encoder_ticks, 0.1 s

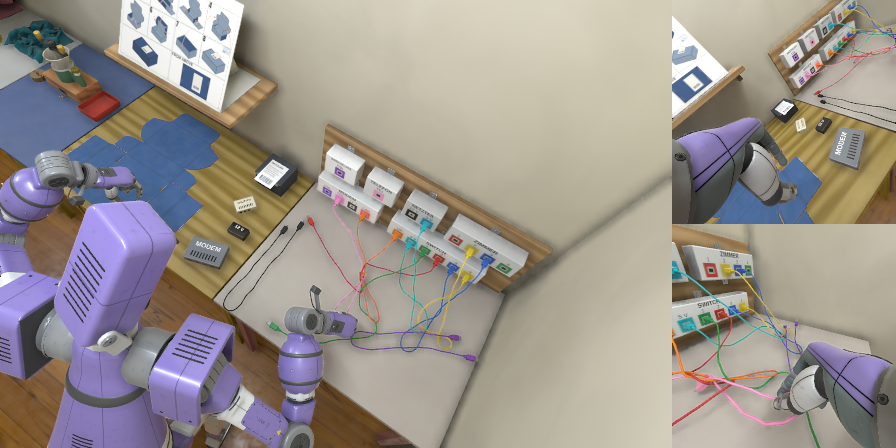R joints 7 44 26 136 10 -100 108, 377 -472 85, 50 -4 -87, -9 -100 0, 0, tips 15 39 125, 16 54 126, 6 45 63, -10 43 56. L joints 84 59 -22 122 82 -94 15, 459 220 264, 0 -1 -100, -82 57 0, 15, tips 15 -25 124, 15 -68 125, 6 -43 75, -10 -40 67. Torso joints 387. Base. Camera -11 -427 1251, 51 5 -86, 27 -96 10
2124,2547,2343,3592,2156,912,3281,0,15,39,125,16,54,126,6,45,63,-10,43,56,3003,2714,1801,3439,2985,975,2215,15,15,-25,124,15,-68,125,6,-43,75,-10,-40,67,387,0,0,2048

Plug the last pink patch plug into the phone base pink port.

2094,2533,2358,3563,2156,978,3261,0,16,55,120,19,38,120,6,45,63,-10,43,56,3003,2714,1801,3439,2985,975,2215,16,15,-25,125,16,-68,126,6,-43,74,-10,-40,67,387,0,0,2048
